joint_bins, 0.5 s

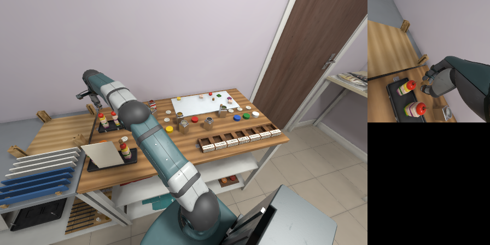R joints -3 51 45 47 0, 816 53 1029, 0 0 -100, 100 5 0, 11, tips 15 33 124, 24 58 125, 6 59 125. Torso joints 565. Base. Head -42 44. Camera 1 118 1521, 54 -48 -69, -67 -74 0

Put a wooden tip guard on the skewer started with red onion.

124 129 129 126 129 0 128 128 128 128 128 128 128 128 128 128 128 128 128 128 128
